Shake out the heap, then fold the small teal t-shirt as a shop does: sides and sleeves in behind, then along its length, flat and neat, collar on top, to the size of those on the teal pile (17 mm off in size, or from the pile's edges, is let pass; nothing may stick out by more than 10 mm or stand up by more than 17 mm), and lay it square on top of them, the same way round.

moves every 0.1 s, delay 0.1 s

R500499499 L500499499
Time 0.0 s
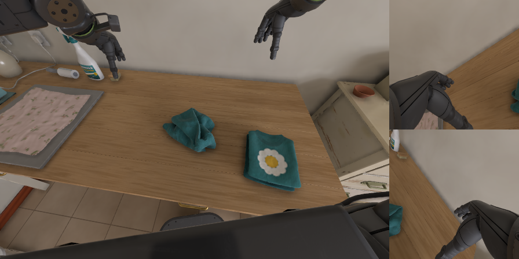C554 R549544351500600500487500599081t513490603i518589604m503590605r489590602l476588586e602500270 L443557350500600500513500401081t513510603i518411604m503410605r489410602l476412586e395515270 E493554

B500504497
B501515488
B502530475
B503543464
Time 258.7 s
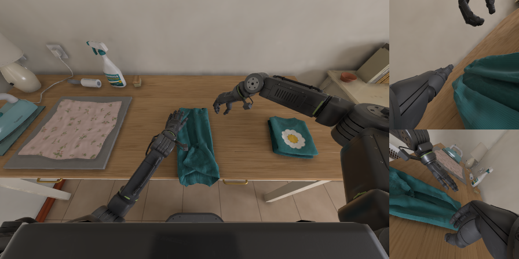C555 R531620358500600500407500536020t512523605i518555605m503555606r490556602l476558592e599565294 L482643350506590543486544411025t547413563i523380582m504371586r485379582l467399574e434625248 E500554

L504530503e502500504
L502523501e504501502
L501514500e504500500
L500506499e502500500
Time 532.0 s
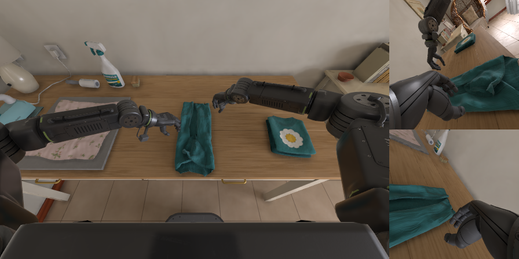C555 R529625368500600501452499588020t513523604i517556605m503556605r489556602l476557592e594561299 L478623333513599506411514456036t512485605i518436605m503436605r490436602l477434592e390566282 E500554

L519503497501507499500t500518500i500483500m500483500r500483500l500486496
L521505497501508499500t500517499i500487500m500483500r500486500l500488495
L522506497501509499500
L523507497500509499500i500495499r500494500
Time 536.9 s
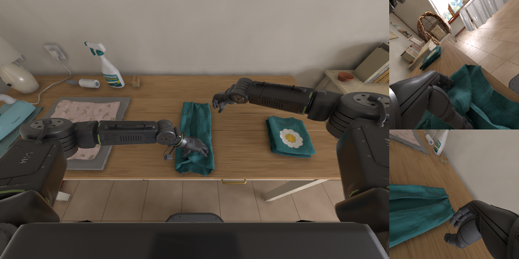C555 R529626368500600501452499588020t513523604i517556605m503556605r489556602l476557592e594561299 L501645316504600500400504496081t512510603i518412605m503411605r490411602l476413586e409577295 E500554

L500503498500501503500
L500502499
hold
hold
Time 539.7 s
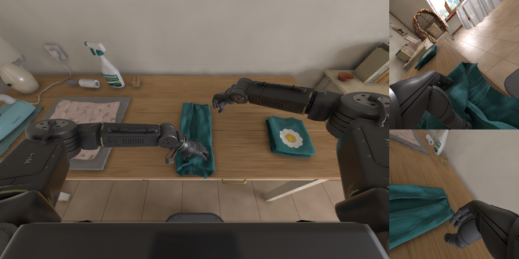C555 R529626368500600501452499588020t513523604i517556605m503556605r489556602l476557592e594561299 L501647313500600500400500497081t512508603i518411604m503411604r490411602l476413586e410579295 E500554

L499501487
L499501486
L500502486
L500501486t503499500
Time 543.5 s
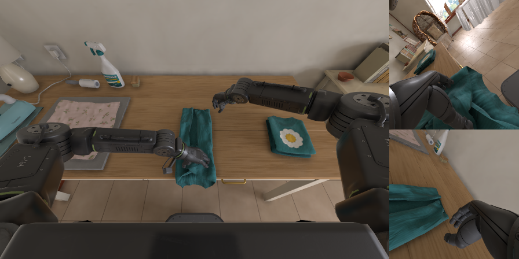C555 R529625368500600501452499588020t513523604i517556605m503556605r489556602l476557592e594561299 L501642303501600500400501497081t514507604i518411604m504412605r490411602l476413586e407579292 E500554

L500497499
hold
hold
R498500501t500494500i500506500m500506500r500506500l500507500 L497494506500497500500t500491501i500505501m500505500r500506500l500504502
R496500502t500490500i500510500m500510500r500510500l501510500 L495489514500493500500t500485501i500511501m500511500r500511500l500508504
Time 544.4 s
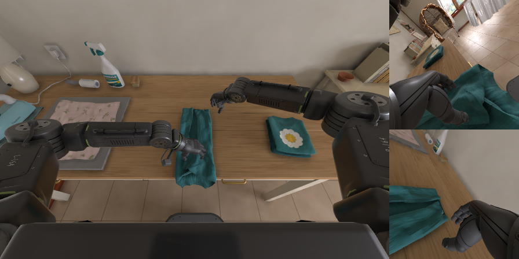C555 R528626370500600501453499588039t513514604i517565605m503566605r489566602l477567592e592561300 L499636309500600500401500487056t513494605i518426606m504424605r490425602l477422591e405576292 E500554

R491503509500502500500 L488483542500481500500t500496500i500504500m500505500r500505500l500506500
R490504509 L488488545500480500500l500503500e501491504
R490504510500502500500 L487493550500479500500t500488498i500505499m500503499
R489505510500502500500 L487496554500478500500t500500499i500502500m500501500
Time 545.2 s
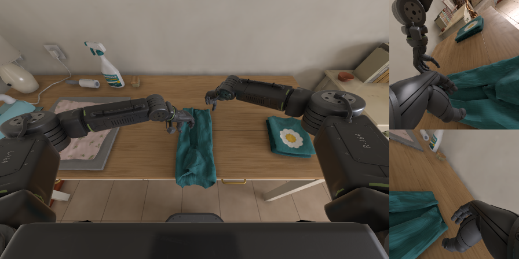C555 R521629378500600500457500590040t513513604i517566605m503566605r489566602l477567592e582564304 L490629344500600499419500441039t513486604i518435606m504434605r490434602l477432592e406572295 E500554

R490506511501502500500 L494500559501478501500e527500516
R491506510 L497501557501480501500e532500517
R492507509 L499504554501483501500e535500517
R493506508500501500500 L501507551501485500500
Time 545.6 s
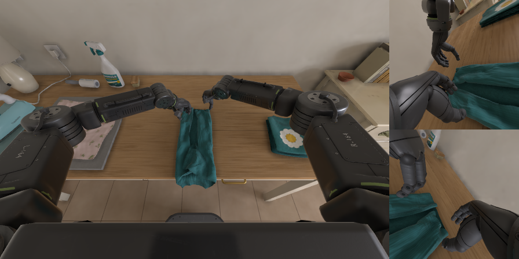C555 R518631381500600500458500591040t513513604i517566605m503566605r489566602l477567592e576566306 L488629361500600499434499425040t513487604i518434605m504434606r490434602l477432592e414572299 E500554

R493506507500501500500 L503510547501487500500
R494505506 L504511543501488500500
R494505505 L505511537501490501500
R496504504 L504510531501492501500
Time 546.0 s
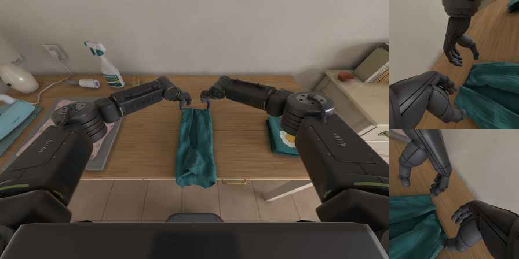C555 R515634384500600500459500591040t513513604i517566605m503566605r489566602l477567592e571568307 L489632378500600499447499415040t513487604i518434605m504434606r490434602l477432592e427573304 E500554

R497502502 L503507519
L502503509502498500500
R500499499501501500500
hold
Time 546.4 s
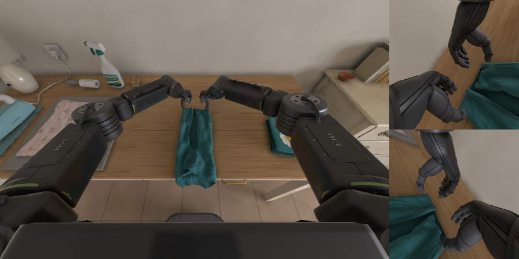C555 R514635386500600500459500591040t513513604i517566605m503566605r489566602l477567592e568569307 L490635387500600499453499412040t513487604i518434605m504434606r490434602l477432592e437574306 E500554

hold
R500499499500500500500
hold
hold
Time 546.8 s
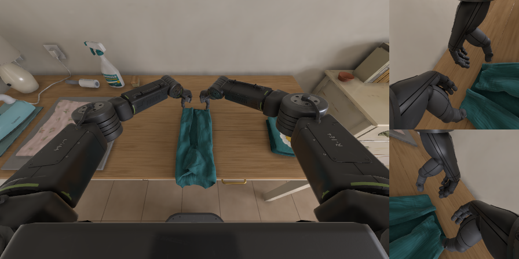C555 R514635386500600500460500592040t513513604i517566605m503566605r489566602l477567592e568569307 L490635387500600500453500412040t513487604i518434605m504434606r490434602l477432592e437574306 E500554

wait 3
R499499497
L500499497
hold
hold
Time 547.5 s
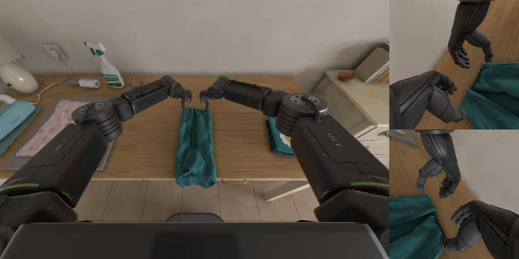C555 R514635386500600500460500591040t513513604i517566605m503566605r489566602l477567592e568569307 L490635387500600500453500412040t513487604i518434605m504434606r490434602l477432592e437574306 E500554

hold
hold
R501502500 L501502501
R501506502500501500500 L502505503
R501510503 L503509505500501500500
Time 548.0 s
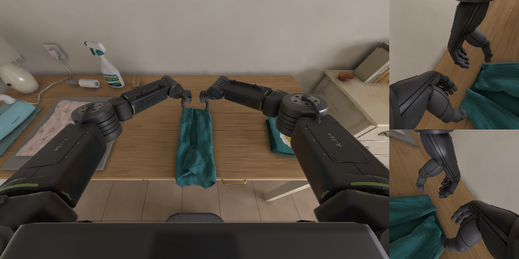C555 R514635386500600500460500591040t513513604i517566605m503566605r489566602l477567592e568569307 L490635387500600500453500412040t513487604i518434605m504434606r490434602l477432592e437574306 E500554

R501513504500502500500 L504512506
R501516503 L504515505
R501517502500502499500 L503517504500501500500
R500517501 L501517502
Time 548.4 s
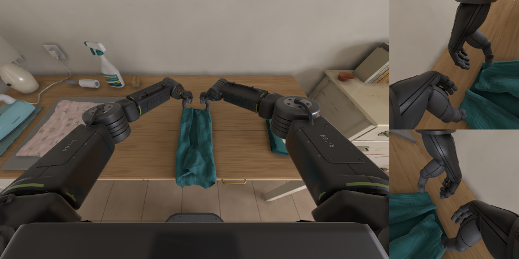C555 R515639387500600500461500592040t513513604i517566605m503566605r489566602l477567592e565571307 L491639389500600500452500412040t513487604i518434605m504434606r490434602l477432592e443576306 E500554

R501516499 L500516500
R500514498 L500514498
R501511498 L500511497
R500507498 L500507497
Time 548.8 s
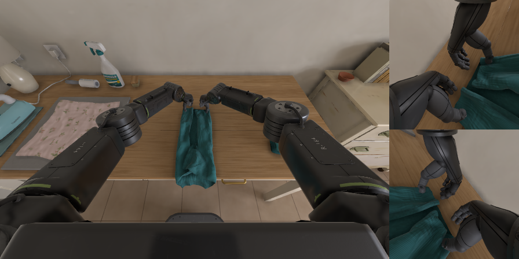C555 R515645388501600500462501593040t513513604i517566605m503566605r489566602l477567592e561575306 L491645390500600499451500413040t513487604i518434605m504434606r490434602l477432592e450579305 E500554

hold
hold
hold
hold
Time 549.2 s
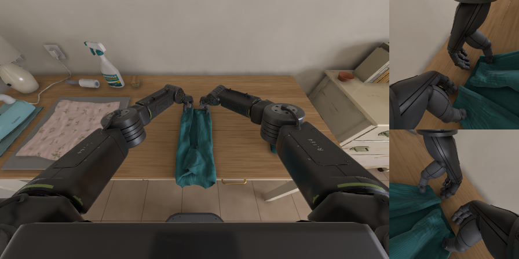C555 R515647388501600500462500593040t513513604i517566605m503566605r489566602l477567592e559576306 L491647390500600500451500413040t513487604i518434605m504434606r490434602l477432592e452580305 E500554

R500500498
L499500497
R500501498
L499501497
R500501498
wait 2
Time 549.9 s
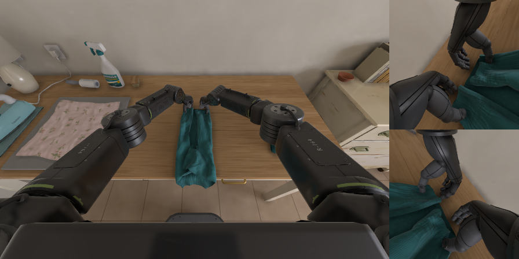C555 R515647388501600500462501593040t513513604i517566605m503566605r489566602l477567592e559576306 L491647390500600499452500413040t513486604i518434605m504434606r490434602l477432592e452580305 E500554

R500501498
L500501497t500501501
Lt500502501
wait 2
R500502498500500500500 L499501498500501501500
R500502498498500499500 L499502498498501502500
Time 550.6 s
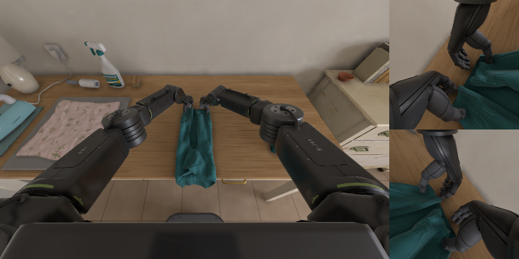C555 R515647388501600500462501593040t512513604i517566605m503566605r489566602l477567592e559576306 L491647390500600499452499413039t512486605i518434605m504434606r490434602l477432592e453580305 E500554

R500503498496500499500 L499502498496500502500t501503500
R500502498495500498500 L499502496496500502500
R500502498496500498500 L500502495
Lt500503500
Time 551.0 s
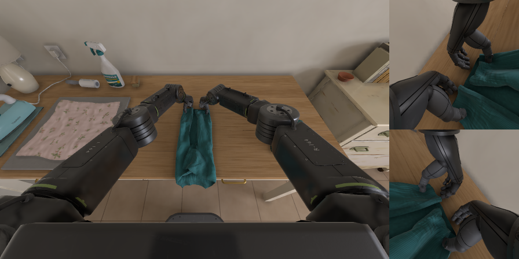C555 R515648388502600495462505592039t513514604i517566605m503566605r489566602l477567592e556577307 L491648390498600496451495413040t513487605i518434605m504434605r490434602l477432592e460578305 E500554

Rt500498500
R500502497499500500500
Rt500498501i501500501
Li500501500m499501500
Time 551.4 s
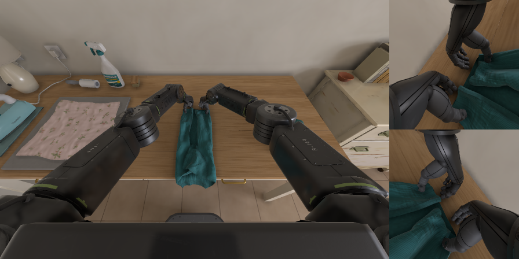C555 R515648388503600494462507592040t512513604i517566605m503566605r489566602l477567592e554577307 L491648390497600495451495413041t513488605i518434605m504434605r490434602l477432592e462577305 E500554

hold
Le510498498
R500502497t500503500i500497500m500497500r500497500l500497500 Lt500498500i500503500m500503500r500503500l500503500
R500502496t500506499i500494500m500495500r500495500l500495500 L498501495t500495500i500505500m500505500r500505500l500505500
R501502495r500495500l500495500 Lm501505500r500505500l500505500
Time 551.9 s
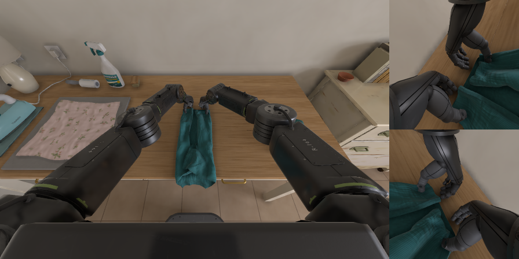C555 R515648388503600494462507592040t513513605i517565606m503565605r489565602l477567592e554577307 L491648390497600495451495413040t512488605i518434605m503435605r490434602l477433592e464577305 E500554

R501502494t500506499m500495500r500495500l500495500 L497501495t500495500i500505500m500505500r500505500l500505500
R502501494i500493500m500495500r500495500l500495500 Lt500495500i500505500m500505500r500505500l500505500
Rt500504500m500495500r500495500l500495500 Lt500495500i500505500m500505500r500505500l500505500
R501501496t500504500i500493499m500495500r500495500l500495500 Lt500495500i500505500m500505500r500505500l500505500
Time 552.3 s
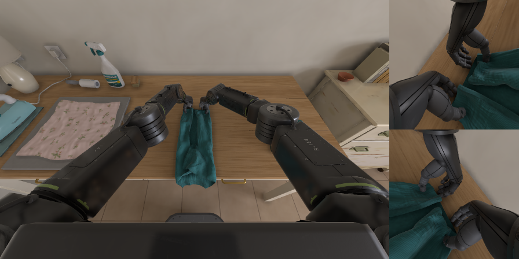C554 R515648387503600494462507592029t512518604i517561606m503559605r489559602l477560592e556576307 L491648390497600495451494413031t513484605i518440605m503442605r490441602l477440592e469575304 E500554

Ri500493499m500495500r500495500l500495500 Lt500494500i500505500m500505500r500505500l500505500
R500501498t500504500i500494500m500495500r500494500l500495500 Lt500493500i500505500m500505500r500505500l500505500
Rt500504500i500496500m500495500r500494500l500495500 Lt500492500i500505500m500505500r500505500l500505500
Rt500504500i500495500m500495500r500494500l501495500 Lt500492499i500505500m500505500r500505500l500506500
